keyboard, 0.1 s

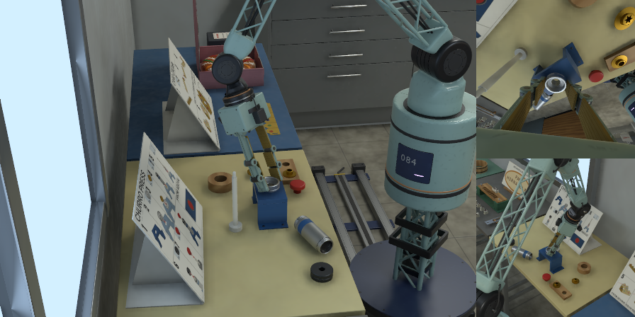R 70 1037 1672, 32 91 -24, 60 0 80, 57. Base. Camera 1993, -1 50 87, 100 2 0

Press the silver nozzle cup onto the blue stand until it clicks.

> f2 z10
